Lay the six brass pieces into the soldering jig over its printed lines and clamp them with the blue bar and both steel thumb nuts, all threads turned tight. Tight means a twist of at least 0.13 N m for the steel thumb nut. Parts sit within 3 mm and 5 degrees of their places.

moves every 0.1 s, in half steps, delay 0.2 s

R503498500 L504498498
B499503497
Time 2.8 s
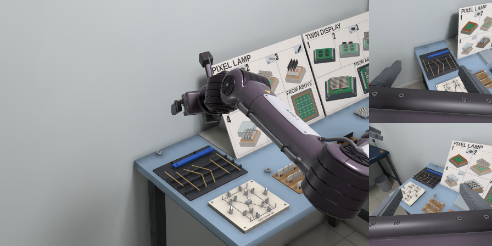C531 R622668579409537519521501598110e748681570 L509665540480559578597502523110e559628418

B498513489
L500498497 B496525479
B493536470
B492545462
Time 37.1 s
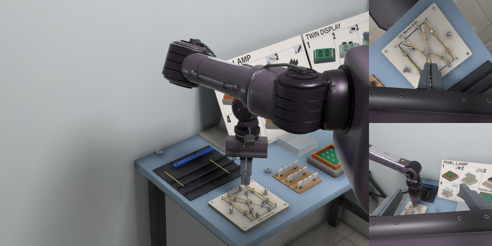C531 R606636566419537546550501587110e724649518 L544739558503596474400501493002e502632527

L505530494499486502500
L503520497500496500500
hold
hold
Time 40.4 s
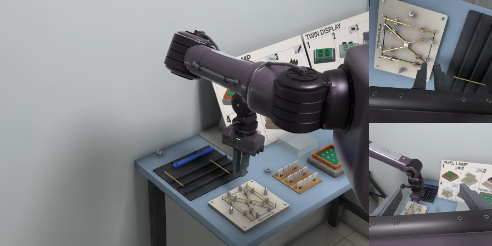C531 R606636566419537546550501587110e724649518 L539735572494599492436502576013e504626529

Re499500502 L482498535509568515500e516500513
L481500533507568523500e521502519
L481498533507568529500e522508518
Re496504502 L482498532509566530500e522506518
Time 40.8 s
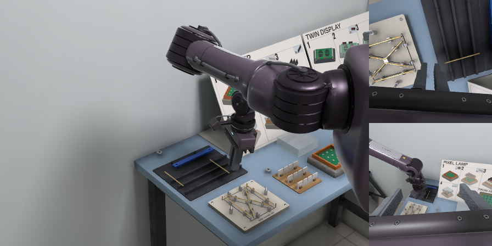C531 R606636566419537546550501587110e724649518 L535736579483598503484494599013e507624531

Re498502499 L482500532509564530500e518508512
L482498535508566532500e509512508
L482498535508566532500e500516500
L487500536509566530500e489520491
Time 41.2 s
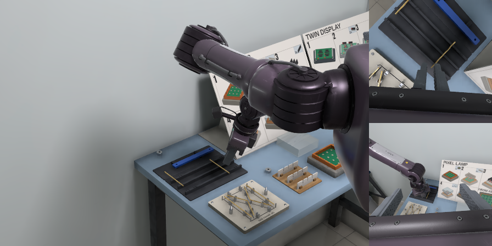C531 R606636566419537546550501587110e724649518 L531736587466591522537491593013e509626533

L486504533509562530500e483524486
L488516524507546523500e487528487
L494526513504528514500
L498518506503514505500
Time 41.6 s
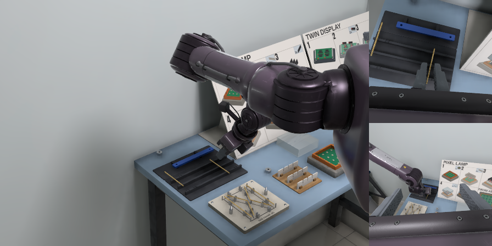C531 R606636566419537546550501587110e723649518 L527738595462581544576500565013e506631531

hold
hold
hold
L501510498
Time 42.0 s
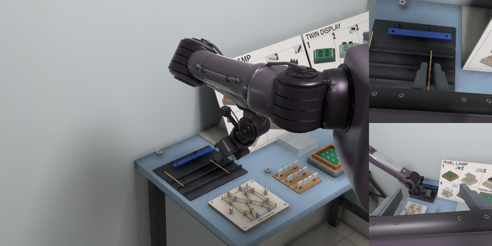C531 R606636566419537546550502587110e724649517 L527740596463580547578500562013e506632531

L501520498498502499500e501520498
L503522497e500522497
L500520497e501520498
L501518498
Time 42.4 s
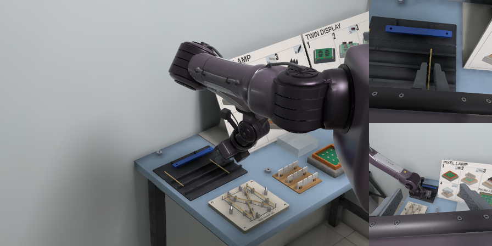C531 R606636566419537546550502587110e724649518 L528744596464581546579500562013e506635530

L501514498
L501506498
L500502497
hold
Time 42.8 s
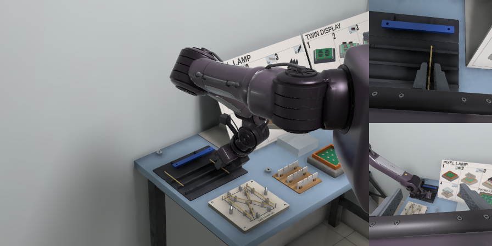C531 R606636566419537546550502587110e723649518 L528747596464581546579500562013e507637530

L500498497500500500487
hold
hold
hold
hold
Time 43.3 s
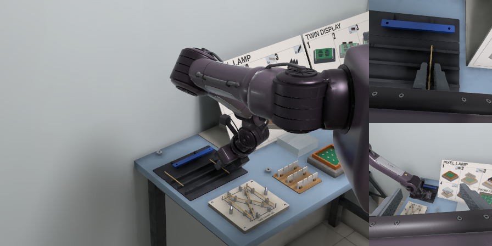C531 R606636566419537546550501587110e723649518 L527747595464581546579500562003e507637530

hold
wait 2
L501478498
L503456497501504498500
L507452482500516500500
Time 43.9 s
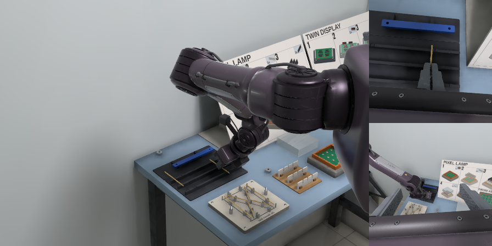C531 R606636566419537546550502587110e723649518 L528745596464581546579500562002e506636530

L514460463500530500500e456472462
L528476443500548500500e436486436
L536492426500562500500e426502410
L540498419501568498500e431506398
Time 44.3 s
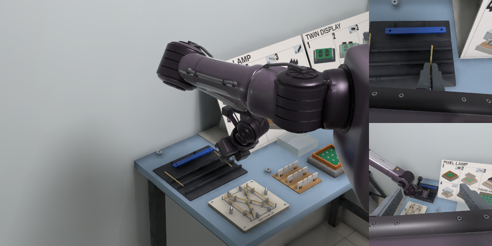C531 R606636566419537546550502587110e724649518 L532737589475581553591500542002e496631520

L542498416501572498500e442508394
L543498414501574498500e456512395
L545496413503574500500e465506400
L543498411503574500500e478500418
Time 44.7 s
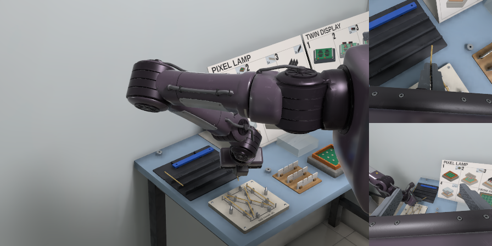C531 R606636565419537546550501587110e723649518 L541737570506581558599500490002e483633497

L541500410501572498500e485488439
L539500413498568499500
L534500422500562500500
L526512439500546500500
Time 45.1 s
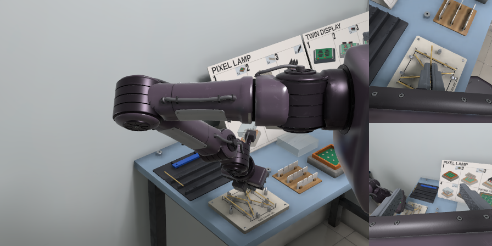C531 R606636565419537546550501587110e723649518 L550736551536581547580500440002e479631482

L515524459498530499500
L509530479498516499500
L505530491
L501518496
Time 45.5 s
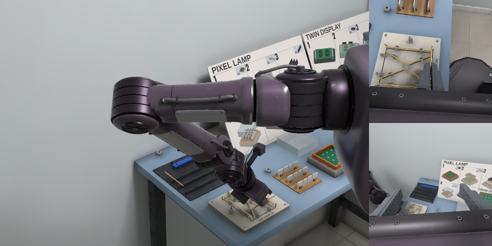C531 R606636566419537546550501587110e723649518 L553741542547580537562500421002e479631482

hold
hold
hold
hold
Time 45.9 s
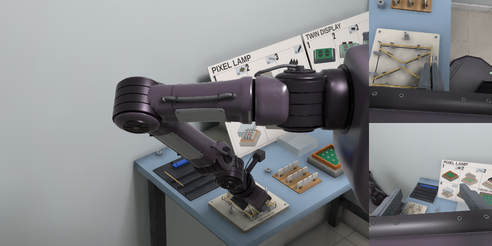C531 R606636566419537546550501587110e723649518 L553743541547580536562500421002e479632483

L503504500
L503510500500502500500
L503510500
L501508498
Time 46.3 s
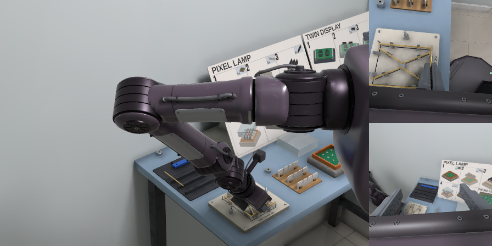C531 R606636566419537546550501587110e723649518 L554744542547580536561500421002e480633485

hold
hold
hold
L501500498500500500511
hold
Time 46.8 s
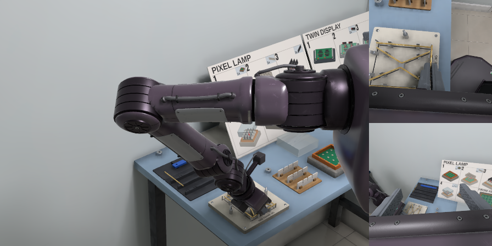C531 R606636566419537546550501587110e723649518 L554745542547580536561500421002e480633485

hold
hold
hold
hold
L501476498
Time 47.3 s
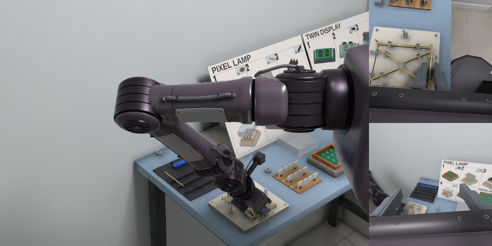C531 R606636566419537546550502587110e723649518 L554745542547580536561499421013e480634486

L496454502502496501500
L476454517502482501500
L454464535500464500500
L428480555498446499500
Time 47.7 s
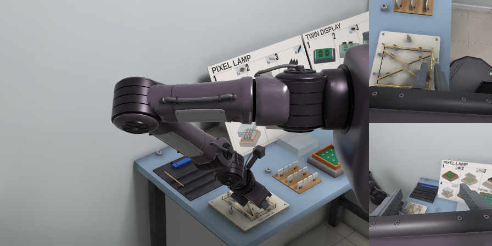C531 R606636565419537546550501587110e723649518 L550737544543580541569500427013e479630479

L408492567500432500500
L398498572499426502500
L397498571499424502500
L396498568500424500500
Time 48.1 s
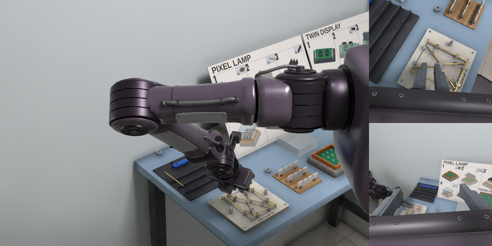C531 R606636566419537546550501587110e723649518 L529736560517581556596499471013e478629477

L396498568502424501500
L396498565500426503500
L399496562499426502500
L409496555500432500500
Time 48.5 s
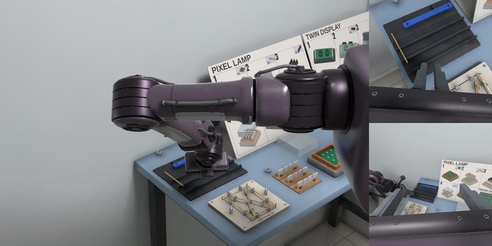C531 R606636565419537546550501587110e723649518 L508736573488581557598500522013e479631484

L424500547499442502500
L452516528499462502500
L478526511499482502500
L493520499499492502500
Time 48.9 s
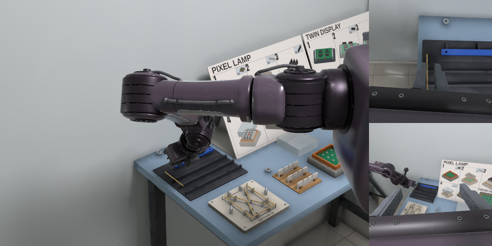C531 R606636566419537546550502587110e723649518 L491738584465581546579500561013e483635496

hold
hold
hold
hold
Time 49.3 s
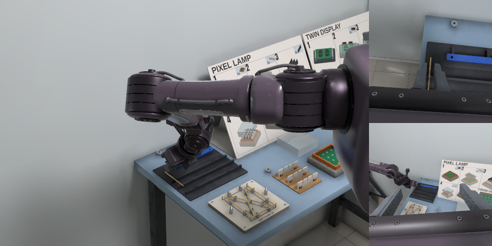C531 R606636565419537546550501587110e723649518 L490740584463581545578500563013e484636498

hold
L506498492
L513498484
L515498481
L514498483
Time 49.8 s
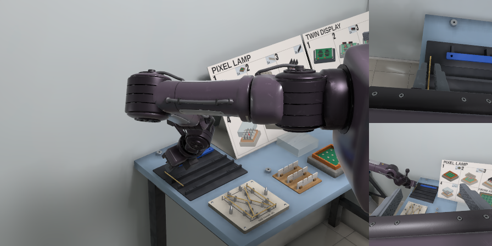C531 R606636566419537546550501587110e723649518 L492740582463581545578500563013e484636498

L509498489
hold
hold
L501508498
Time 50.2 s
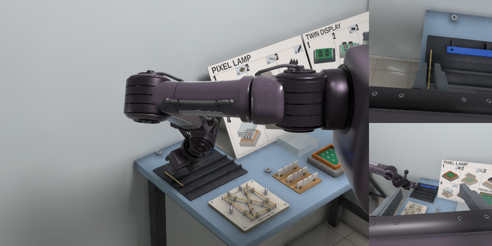C531 R606636566419537546550501587110e723649518 L493740580463581545578500563013e483636497

L501520498502502501500
L501522498
L500518497e507504516
L501516498501500498500
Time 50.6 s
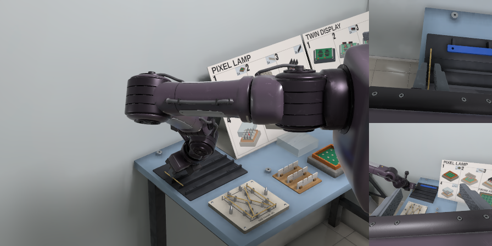C531 R606636566419537546550501587110e723649518 L493744580463581546578500562013e484637498

L503514500
L503508497
hold
L500498497
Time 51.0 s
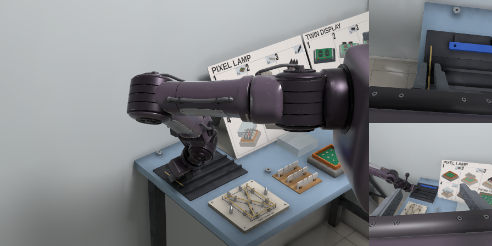C531 R606636566419537546550501587110e723649518 L493747580464581546578499562013e485638500

L500498497500500500487
hold
hold
hold
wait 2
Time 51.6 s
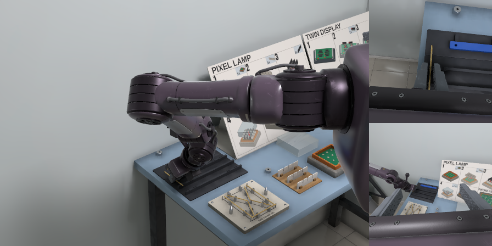C531 R606636565419537546550501587110e723649518 L493747580464581546578499562003e485638500

hold
hold
L503478497
L504460498500502500500
L514454496500512500500
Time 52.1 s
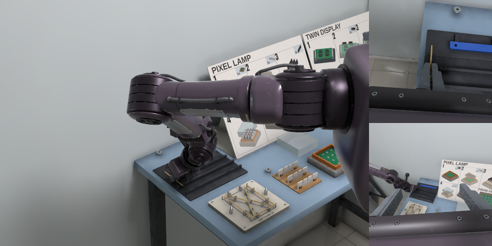C531 R606636566419537546550502587110e723649518 L493745580464581546578499562002e484637499

L528458491500528500500
L544472487500546500500
L556486481500560500500
L563494479502566501500
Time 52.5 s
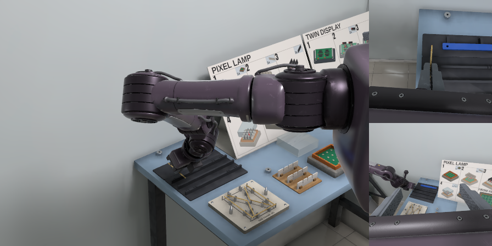C531 R606636566419537546550501587110e723649518 L497738579471581551587500549002e481633491

L567498477502570501500
L568498476500570500500
L567498474500570497500
L568498473500570497500
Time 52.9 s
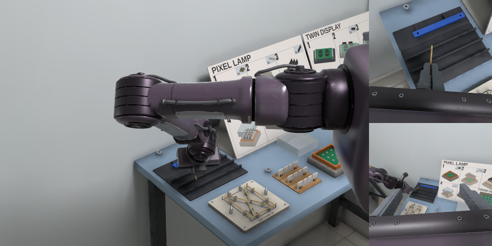C531 R606636565419537546550501587110e723649518 L511737574499581559600501500002e479631483

L568498470500570500500
L566498469500570500500
L562500470500566500500
L547510476500552500500
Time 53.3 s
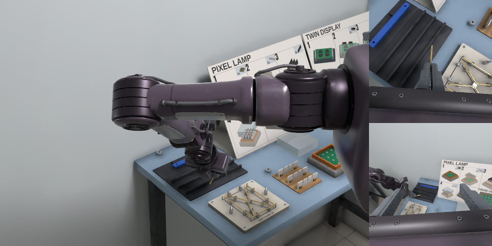C531 R606636566419537546550501587110e723649518 L526736569530581550586500449002e479630483

L532520482500536500500e507504536
L520528488500520500500
L508526496500508500500
L503518497
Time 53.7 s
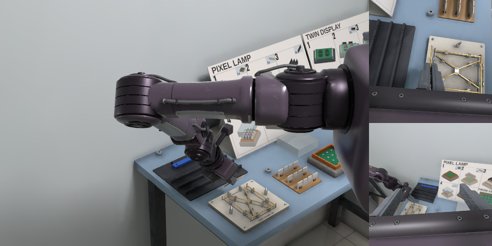C531 R606636566419537546550501587110e723649518 L536740564546581537563500422002e480632489

hold
hold
hold
hold
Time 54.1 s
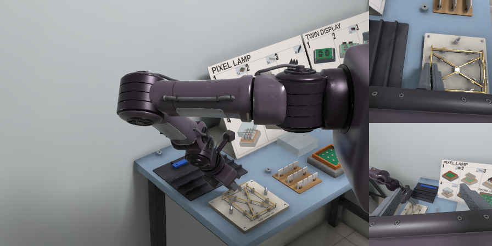C531 R606636565419537546550501587110e723649518 L536743564547581536561500421002e481633490

L501498498
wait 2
L501502498
L503506500
L504508498
L501508498
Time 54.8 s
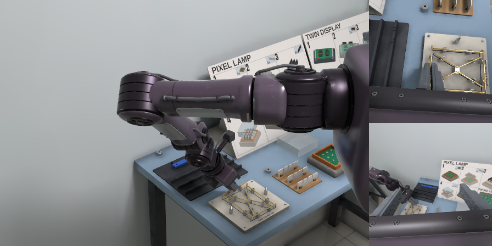C531 R606636566419537546550501587110e723649518 L536744564547581536561500421002e481633491

hold
hold
hold
L503498497500500500511
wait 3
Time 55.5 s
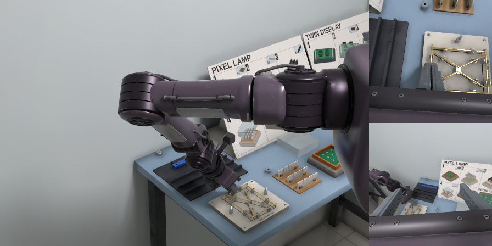C531 R606636566419537546550501587110e723649518 L536745564547581536561500421002e481633492

hold
hold
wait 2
L501478498
L497458503502500501515
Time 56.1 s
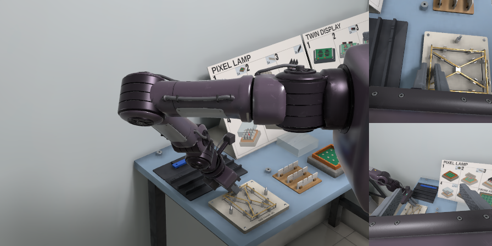C531 R606636566419537546550501587110e723649518 L536745564547581536561500421013e481633492

L483454527
L467462553499500502500
L458476574
L452492582
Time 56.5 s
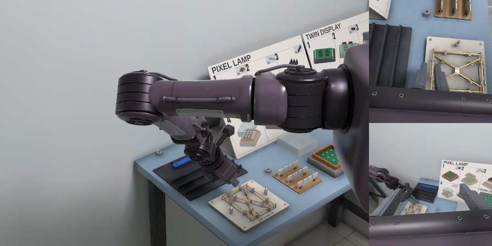C531 R606636565419537546550501587110e723649518 L532736570546581536561501421021e481631490

L449496585
L451496584
L452496582499498502500
L450498581
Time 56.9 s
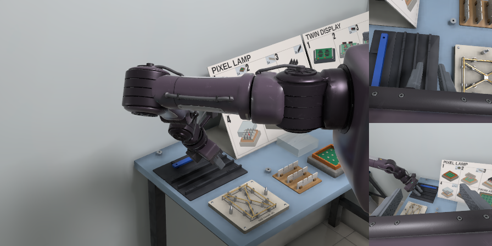C531 R606636566419537546550502587110e723649518 L522735587546581536561500421028e485633502

L454498576
L460502565
L475516541
L491524518
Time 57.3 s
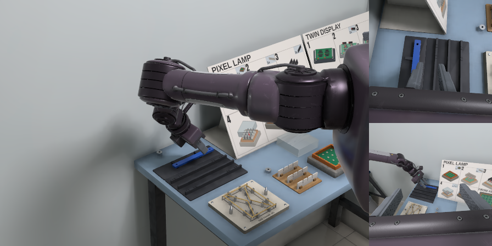C531 R606636566419537546550501587110e723649518 L511735605546582535562499421028e494637517

L499516502
L500502497
L500498497
hold
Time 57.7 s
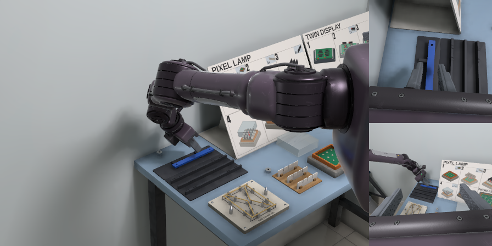C531 R606636566419537546550501587110e724649518 L509739609546582535562500421028e497640520

L503500497
L501510496
L501520496502498501500
L503522497
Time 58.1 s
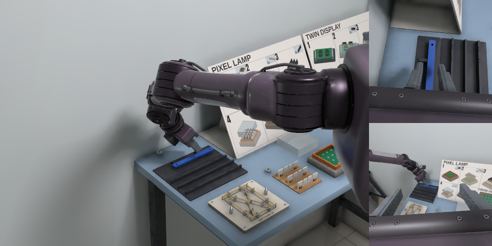C531 R606636566419537546550501587110e724649517 L509740609545582535562500421028e498641520

L503518497
L503516497
L503514497
L503508497
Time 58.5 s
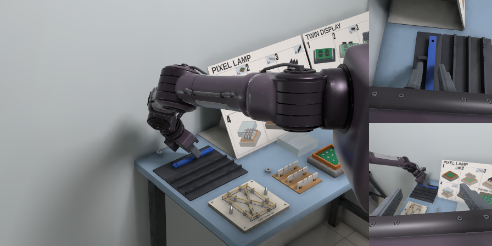C531 R606636566419537546550501587110e724649517 L509745609545582536562500422028e499644521

hold
hold
L501496498500500500472
hold
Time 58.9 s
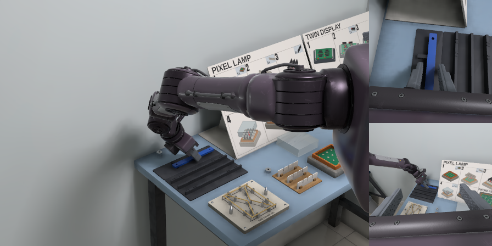C531 R606636566419537546550501587110e724649518 L509747609545582536562500422028e500645521

L503498497
hold
hold
hold
